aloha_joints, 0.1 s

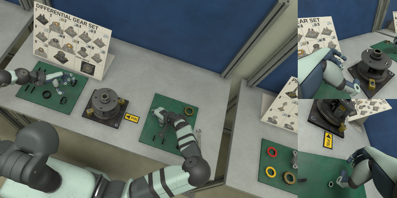R joints 143 46 9 107 4 -23 -81, 493 -268 938, 0 1 -100, 61 79 1, 14, tips 14 21 90, 14 58 92, 5 37 63, -8 34 56. L joints 132 75 52 123 28 -13 -26, 454 165 1044, -13 -73 -67, -98 18 0, 39, tips 12 -4 97, 13 -75 98, 6 -36 62, -8 -34 55. Torso joints 715. Base. Camera 33 -221 2039, 45 2 -89, 31 -94 13
[2.300, 1.317, 0.901, 2.152, 0.482, -0.234, -0.447, 0.48, 0.012, -0.004, 0.097, 0.013, -0.075, 0.098, 0.006, -0.036, 0.062, -0.008, -0.034, 0.055, 2.495, 0.799, 0.149, 1.860, 0.073, -0.396, -1.414, 0.17, 0.014, 0.021, 0.090, 0.014, 0.058, 0.092, 0.005, 0.037, 0.063, -0.008, 0.034, 0.056, 0.715, 0.000, 0.000, 0.000]

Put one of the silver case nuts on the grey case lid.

[2.300, 1.317, 0.901, 2.152, 0.483, -0.234, -0.447, 0.49, 0.013, -0.004, 0.097, 0.013, -0.074, 0.098, 0.006, -0.036, 0.062, -0.008, -0.034, 0.055, 2.385, 0.815, 0.117, 1.739, -0.001, -0.507, -1.566, 0.18, 0.014, 0.020, 0.090, 0.014, 0.058, 0.092, 0.005, 0.037, 0.063, -0.008, 0.034, 0.056, 0.715, 0.000, 0.000, 0.000]
